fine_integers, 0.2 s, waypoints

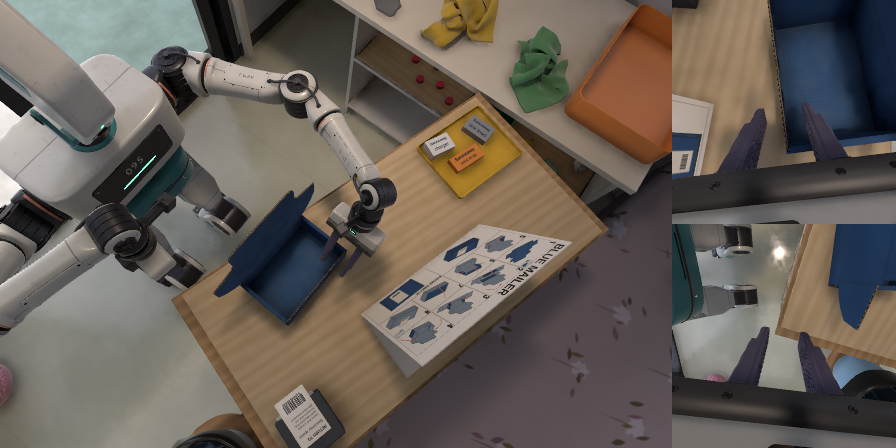R 338 -120 229, 0 0 -100, 98 -18 0, 40. L 609 110 86, -4 -49 -87, -100 7 0, 50. Base. Camera 698 -98 1113, -13 27 -95, 82 57 5
33782,-12041,22866,-24089,-20159,6,4031,60931,11009,8573,18599,-19909,4809,4999,0,0,0

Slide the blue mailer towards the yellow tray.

33790,-12045,22856,-24089,-20158,3,4031,60757,9179,5372,18606,-19911,4839,4999,4,-3,-1
